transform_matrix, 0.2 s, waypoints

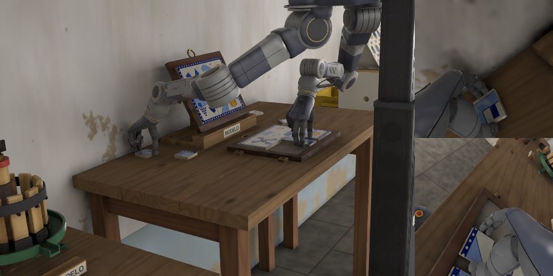R 179 20 32, 1 -12 -99, -2 99 -12, 57, tips 15 11 125, 24 83 126, 6 83 125, -10 43 56, -22 42 51. L 615 320 14, 0 0 -100, -100 -2 0, 51, tips 15 -14 124, 23 -79 125, 6 -79 125, -10 -41 64, -21 -39 58. Base. Camera -541 1540 522, 57 -77 -27, -81 -58 -5
right matrix: -1.000 -0.017 0.006 0.179 -0.017 0.993 -0.120 0.020 -0.004 -0.120 -0.993 0.032; gripper: 0.057; thumb: 0.015 0.011 0.125; index: 0.024 0.083 0.126; middle: 0.006 0.083 0.125; ring: -0.010 0.043 0.056; little: -0.022 0.042 0.051
left matrix: 0.022 -1.000 0.002 0.615 -1.000 -0.022 0.000 0.320 0.000 -0.002 -1.000 0.014; gripper: 0.051; thumb: 0.015 -0.014 0.124; index: 0.023 -0.079 0.125; middle: 0.006 -0.079 0.125; ring: -0.010 -0.041 0.064; little: -0.021 -0.039 0.058
base: 0.000 0.000 0.000

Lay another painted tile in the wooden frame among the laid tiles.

right matrix: -1.000 -0.017 0.001 0.178 -0.017 0.983 -0.182 0.012 0.002 -0.182 -0.983 0.034; gripper: 0.070; thumb: 0.015 0.004 0.124; index: 0.024 0.089 0.125; middle: 0.006 0.089 0.125; ring: -0.010 0.042 0.060; little: -0.022 0.041 0.054
left matrix: 0.023 -1.000 0.005 0.615 -1.000 -0.023 0.000 0.321 0.000 -0.005 -1.000 0.011; gripper: 0.035; thumb: 0.017 -0.043 0.118; index: 0.022 -0.063 0.123; middle: 0.006 -0.065 0.122; ring: -0.010 -0.041 0.061; little: -0.020 -0.040 0.055
